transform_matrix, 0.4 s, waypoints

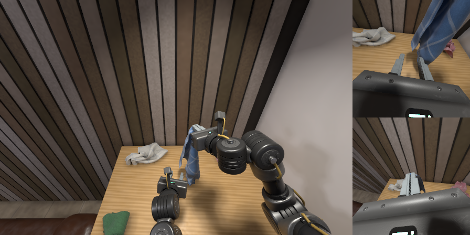R 577 -77 1214, 88 32 -34, 34 -94 0, 2. L 523 -2 981, 85 -16 -50, -19 -98 -1, 36. Base. Head 0 38. Camera 137 0 1609, 79 0 -62, 0 -100 0
right matrix: 0.319 0.341 0.884 0.577 0.116 -0.940 0.320 -0.077 0.941 0.000 -0.340 1.214; gripper: 0.002
left matrix: 0.491 -0.191 0.850 0.523 -0.100 -0.982 -0.163 -0.002 0.865 -0.005 -0.501 0.981; gripper: 0.036
base: 0.000 0.000 0.000
head: 0.000 0.664

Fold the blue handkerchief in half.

right matrix: 0.318 0.341 0.884 0.577 0.117 -0.940 0.321 -0.077 0.941 0.001 -0.339 1.214; gripper: 0.000
left matrix: 0.491 -0.191 0.850 0.540 -0.100 -0.982 -0.163 -0.005 0.865 -0.005 -0.501 0.976
